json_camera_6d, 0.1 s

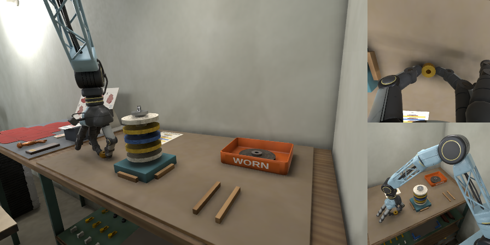R -305 108 726, 7 97 22, -84 -6 54, 30, tips 0 -28 175, 30 121 160, 0 25 177, -30 123 159. Base. Camera 278, -7 -97 -22
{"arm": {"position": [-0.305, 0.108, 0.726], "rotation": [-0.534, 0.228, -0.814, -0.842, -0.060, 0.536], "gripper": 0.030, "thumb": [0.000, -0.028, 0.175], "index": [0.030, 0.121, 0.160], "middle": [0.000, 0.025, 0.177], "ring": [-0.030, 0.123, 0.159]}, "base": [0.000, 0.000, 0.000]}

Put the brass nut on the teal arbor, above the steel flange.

{"arm": {"position": [-0.305, 0.104, 0.725], "rotation": [-0.534, 0.228, -0.814, -0.842, -0.060, 0.536], "gripper": 0.014, "thumb": [0.000, -0.006, 0.166], "index": [0.030, 0.113, 0.166], "middle": [0.000, -0.007, 0.163], "ring": [-0.030, 0.114, 0.166]}, "base": [0.000, 0.000, 0.000]}
